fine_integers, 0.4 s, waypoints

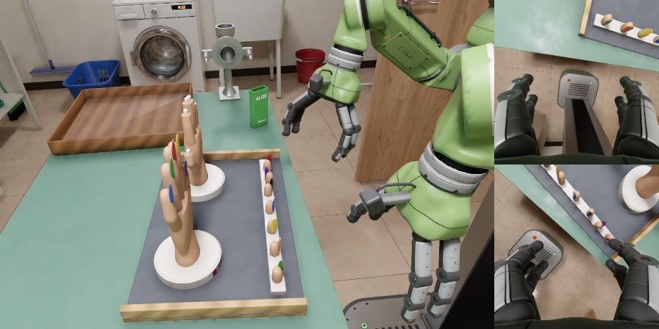R 370 -126 989, 28 12 -95, 69 -71 11, 99, tips 18 -58 147, 18 57 147, -18 57 147, -18 -57 147. L 339 167 987, 14 -10 -99, 14 -98 12, 126, tips 18 74 147, 18 -74 147, -18 -74 147, -18 74 147. Base. Camera 543 454 1366, -5 -81 -59, -100 8 -3
36973,-12624,98913,-28591,-11903,-4811,9895,1842,-5805,14650,1842,5691,14667,-1842,5690,14667,-1842,-5689,14668,33879,16707,98702,30167,2250,1969,12610,1842,7400,14657,1842,-7409,14653,-1842,-7409,14653,-1842,7408,14654,0,0,0

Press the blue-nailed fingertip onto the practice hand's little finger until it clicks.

39099,-10383,99039,-28756,-15883,-2866,7316,1842,-4764,14679,1842,3904,14685,-1842,3904,14685,-1842,-3903,14686,33854,16716,98707,30161,2250,1957,12610,1842,7402,14656,1842,-7409,14652,-1842,-7409,14652,-1842,7410,14652,-7,-10,-1
